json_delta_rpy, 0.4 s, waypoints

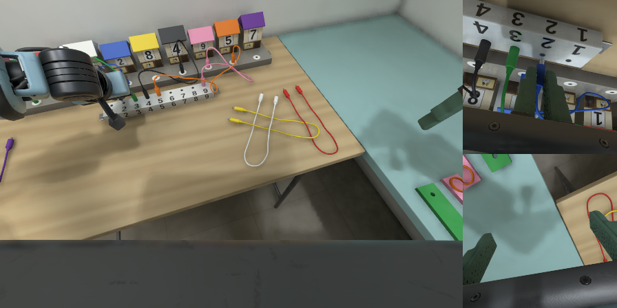R 428 -391 185, 8 1 -100, -7 100 1, 110. L 613 310 63, 61 21 -77, -32 95 1, 10. Base. Head 0 60. Camera 213 0 442, 50 0 -87, 0 -100 0

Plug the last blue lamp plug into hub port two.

{"left": {"position": {"x": 0.4, "y": -0.5, "z": -13.5}, "rotation": {"roll": 0.0, "pitch": -0.1, "yaw": -0.1}, "grip": 0.00}, "base": {"forward": 0.1, "left": 0.0, "turn_left": 0.0}, "head": {"pan": -0.2, "tilt": -0.1}}
